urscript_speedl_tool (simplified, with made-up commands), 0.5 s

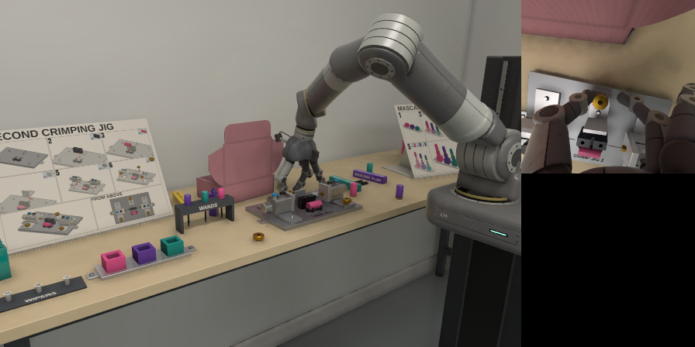R 98 387 1229, -17 97 17, 71 1 70, 39, tips 0 -37 177, 30 122 159, 0 26 178, -30 122 160. Base. Camera 1283, 0 27 96, 100 0 0

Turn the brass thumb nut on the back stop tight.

speedl(in_tool([-0.080, -0.037, -0.021, 0.00, 0.00, 0.00]), a=5)
rq_move(199)
set_thumb([0.000, 0.000, -0.001])
set_index([0.000, 0.002, -0.003])
set_middle([0.000, 0.000, 0.000])
set_ring([0.000, 0.000, 0.000])
set_base([-0.001, 0.000, -0.006])
